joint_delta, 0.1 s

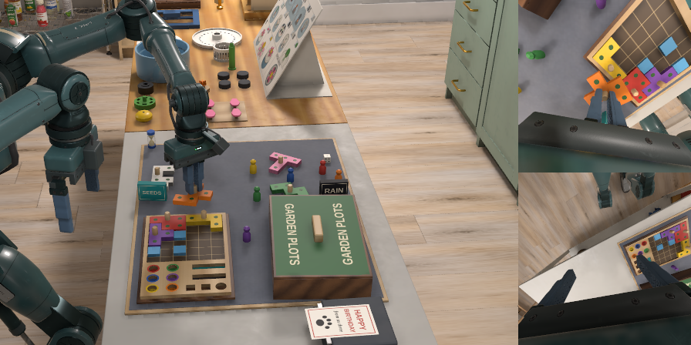R joints 129 50 -101 114 -60 97 -116, 369 -194 283, 0 0 -100, 0 100 0, 110. L joints 105 42 -114 103 -82 75 13, 459 189 84, -1 1 -100, -70 -71 0, 11. Torso joints 318. Base. Camera 825 -1185 993, -14 84 -53, 99 16 0

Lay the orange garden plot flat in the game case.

R500500500501499499500500 L508454489483519480790496 B500500500
